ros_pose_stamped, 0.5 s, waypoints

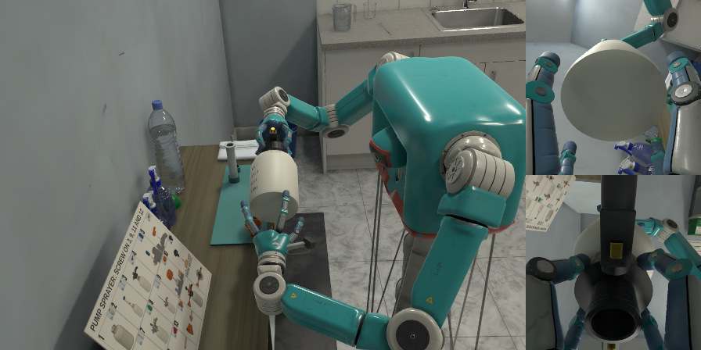R 401 -93 325, 9 96 -25, -74 23 63, 65, tips 0 -39 122, 39 0 122, 0 40 122, -40 0 122. L 419 103 273, -10 -96 25, -89 -3 -45, 126, tips 0 73 123, 73 0 123, 0 -73 123, -73 0 123. Base. Camera 431 1061 981, 0 -85 -53, -100 5 -8
right_pose: {position: {x: 0.4010, y: -0.0928, z: 0.3250}, orientation: {x: -0.297, y: 0.733, z: 0.544, w: 0.281}}
right_gripper: {position: 0.0653}
right_thumb: {thumb_x: 0.0000, thumb_y: -0.0390, thumb_z: 0.1222}
right_index: {index_x: 0.0392, index_y: 0.0000, index_z: 0.1223}
right_middle: {middle_x: 0.0000, middle_y: 0.0398, middle_z: 0.1225}
right_ring: {ring_x: -0.0395, ring_y: 0.0000, ring_z: 0.1223}
left_pose: {position: {x: 0.4188, y: 0.1026, z: 0.2732}, orientation: {x: 0.288, y: -0.540, z: 0.657, w: 0.441}}
left_gripper: {position: 0.1261}
left_thumb: {thumb_x: 0.0000, thumb_y: 0.0726, thumb_z: 0.1233}
left_index: {index_x: 0.0726, index_y: 0.0000, index_z: 0.1231}
left_middle: {middle_x: 0.0000, middle_y: -0.0730, middle_z: 0.1230}
left_ring: {ring_x: -0.0726, ring_y: 0.0000, ring_z: 0.1228}
base: {forward: 0.0000, left: 0.0000, turn_left: 0.000}

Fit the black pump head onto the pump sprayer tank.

right_pose: {position: {x: 0.4008, y: -0.0929, z: 0.3255}, orientation: {x: -0.297, y: 0.732, z: 0.545, w: 0.281}}
right_gripper: {position: 0.0507}
right_thumb: {thumb_x: 0.0000, thumb_y: -0.0042, thumb_z: 0.1073}
right_index: {index_x: -0.0089, index_y: 0.0010, index_z: 0.0943}
right_middle: {middle_x: -0.0020, middle_y: -0.0091, middle_z: 0.0944}
right_ring: {ring_x: 0.0089, ring_y: 0.0010, ring_z: 0.0952}
left_pose: {position: {x: 0.4167, y: 0.0804, z: 0.2790}, orientation: {x: 0.290, y: -0.537, z: 0.658, w: 0.442}}
left_gripper: {position: 0.1028}
left_thumb: {thumb_x: 0.0000, thumb_y: 0.0616, thumb_z: 0.1235}
left_index: {index_x: 0.0602, index_y: 0.0000, index_z: 0.1233}
left_middle: {middle_x: 0.0000, middle_y: -0.0590, middle_z: 0.1235}
left_ring: {ring_x: -0.0610, ring_y: 0.0000, ring_z: 0.1234}
